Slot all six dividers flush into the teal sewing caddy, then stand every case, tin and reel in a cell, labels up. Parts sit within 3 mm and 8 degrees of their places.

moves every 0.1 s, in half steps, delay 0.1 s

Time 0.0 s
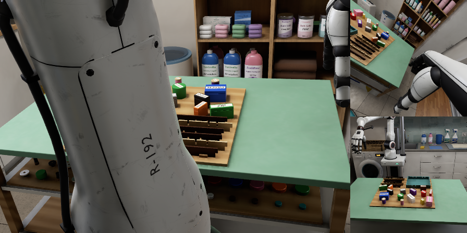C528 R568569403500600499526501596136t521485675i530648677m506649678r482650673l460647646e484492306

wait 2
Ri501500500m501500500r500485502l500497502
Ri503500500m502500500r501441491l502469509
Ri503500500m503500500r502417458l509424494
Rr503432425l510415454
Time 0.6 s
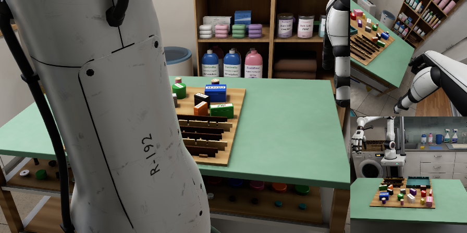C528 R568569403500600499526501596136t521485675i532648677m507649678r483605669l462624654e484492306

Rr502471436l506448436
Rr501495468l501487452
Rl500502483
Ri501498501r501500497l501502492
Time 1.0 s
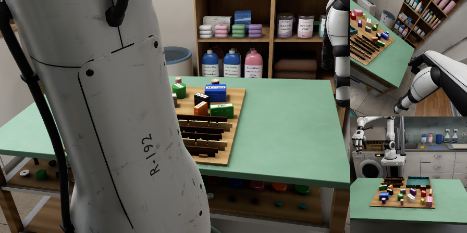C528 R568569403500600499526501596136t521484675i533648677m509649678r485557596l469554589e484492306

R495500495t500506501i501491501m500494500
R487502491t500511502i500486501m500488500
R476502482t500511501i500489500m500488500
R464506475t500512500i500490500m500488500
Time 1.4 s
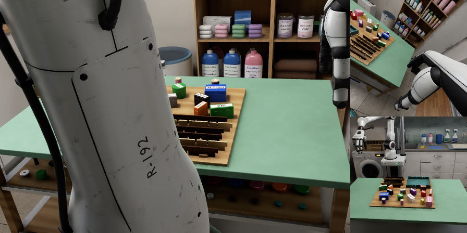C528 R565570401500600499526501596120t521495677i533634678m509638678r486557594l470556585e481493304

R464504475502500499500t500510500i500489500m500488500
R474504480t500511500i500489500m500488500
R486502487t500511500i500490500m500488500
Rt500510500i500489500m500488500
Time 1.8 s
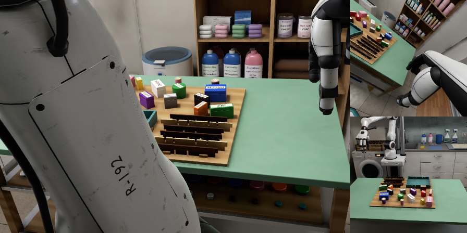C528 R559571397500600501527499596092t522509677i534621678m509623678r486557594l470556585e475494299

Rt500510500i500489500m500488500
Rt500510500i500489500m500488500
Rt500510500i500488500m500488500
Rt500510500i500487500m500488500
